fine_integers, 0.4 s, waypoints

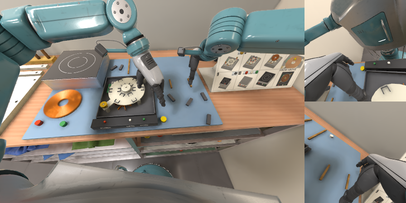R 550 -115 94, 0 0 -100, 100 -8 0, 71, tips 15 -12 123, 16 105 124, 6 43 75. L 393 41 111, 0 1 -100, 59 81 1, 72, tips 15 12 123, 15 -106 123, 6 -44 75. Base. Camera 169 5 391, 57 8 -82, 13 -99 0
54965,-11510,9414,-23081,-21278,-39,7143,1545,-1242,12296,1570,10463,12413,609,4340,7463,39270,4140,11053,-9707,-29834,-186,7162,1495,1196,12301,1515,-10580,12335,603,-4353,7474,0,0,0

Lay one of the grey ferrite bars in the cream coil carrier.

54933,-11168,9461,-23111,-21307,23,7148,1551,-1182,12302,1564,10596,12361,607,4339,7451,39262,4476,11046,-9700,-29866,-110,7164,1500,1161,12295,1491,-10566,12322,605,-4352,7462,-4,332,33
